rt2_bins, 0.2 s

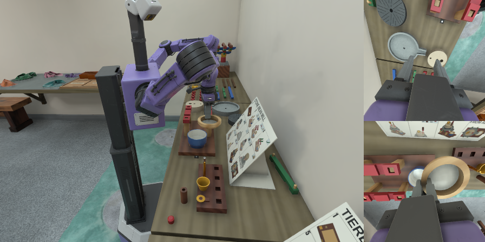R 356 -137 997, 0 -1 -100, -12 -99 1, 14. L 500 263 1082, 0 0 -100, -97 25 0, 54. Base. Camera 93 -964 1434, 14 87 -47, 98 -18 -4

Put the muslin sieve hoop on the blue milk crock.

0 118 155 106 127 127 111 255 128 128 128 128 128 128 109 128 128 128
